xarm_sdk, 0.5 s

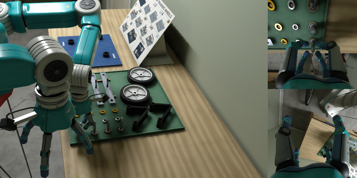R 460 -211 1174, -1 0 -100, -7 100 0, 126, tips 0 -73 123, 72 0 123, 0 72 123, -72 0 123. L 396 110 915, 0 0 -100, 95 -32 0, 30, tips 0 22 123, 21 0 123, 0 -21 123, -21 0 123. Base. Camera 666 -617 1677, -10 79 -61, 98 19 9
right.set_servo_cartesian([460.3, -210.5, 1174.4, -179.9, -0.3, -176.0])
right.set_gripper_position(850)
right.move_thumb(0.0, -72.6, 123.2)
right.move_index(72.4, 0.0, 123.3)
right.move_middle(0.0, 72.4, 123.3)
right.move_ring(-72.4, 0.0, 123.3)
left.set_servo_cartesian([396.1, 109.5, 914.6, -179.9, 0.0, 71.4])
left.set_gripper_position(199)
left.move_thumb(0.0, 21.7, 123.0)
left.move_index(21.4, 0.0, 123.3)
left.move_middle(0.0, -21.2, 123.3)
left.move_ring(-21.4, 0.0, 123.4)
base.move(0.0, 0.0, 0.0)

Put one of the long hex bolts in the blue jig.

left.set_servo_cartesian([395.7, 109.1, 915.2, -179.9, 0.0, 71.4])
left.set_gripper_position(81)
left.move_thumb(0.0, 12.5, 123.0)
left.move_index(11.3, 0.0, 123.5)
left.move_middle(0.0, -11.5, 123.4)
left.move_ring(-11.4, 0.0, 123.5)
